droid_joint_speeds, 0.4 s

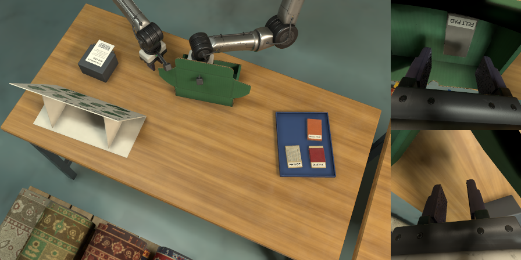R joints 74 35 -109 96 72 -64 -5, 485 -167 132, 0 0 -100, 96 -30 0, 33. L joints 22 4 -46 92 19 -104 61, 425 3 96, 0 0 -100, 23 -97 1, 69. Torso joints 500. Base. Camera 1174 362 1449, -35 -18 -92, -44 90 -1

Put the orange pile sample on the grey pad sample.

[0.00, 0.00, 0.00, 0.00, 0.00, 0.00, 0.00, 0.64, -0.18, 0.43, 0.19, 0.56, 0.19, -0.17, -0.06, 0.26, 0.000, 0.000, 0.000, 0.000]
